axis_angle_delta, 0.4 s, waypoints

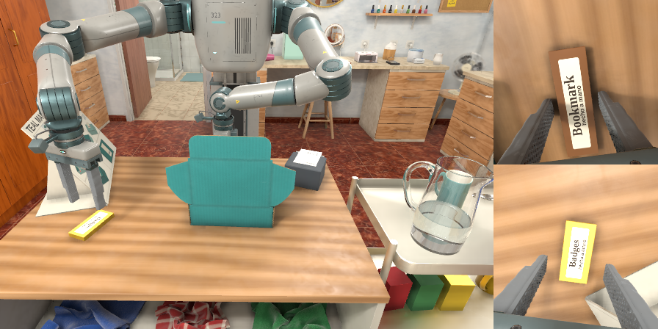R 725 -351 85, 0 0 -100, -33 -94 0, 78. L 435 -14 14, 0 0 -100, -100 7 0, 62. Base. Camera 1380 72 547, -88 -1 -47, -1 100 1

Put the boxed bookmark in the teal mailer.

right rotation: 0.19 -0.33 0.93 0.9
left position: 0.0 0.0 0.0; rotation: -0.31 -0.36 -0.88 0.5; gripper: 5.6
base: 0.0 0.0 0.0
